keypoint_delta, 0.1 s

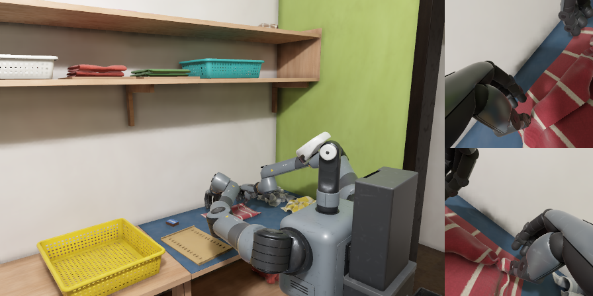R 91 615 1595, -29 89 34, -57 -45 69, 18, tips 17 30 124, 25 64 124, 6 64 124, -14 64 121. L -51 616 1504, -9 99 11, 30 13 -94, 19, tips 17 -29 124, 25 -64 125, 6 -64 124, -14 -64 121. Base. Camera 663, 0 20 98, 100 2 0

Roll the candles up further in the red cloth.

R501503502485490517491489508t500500500i500500500m500501500r500500500 L498497502495499510495496509t500500500i500499500m500500500r500500500
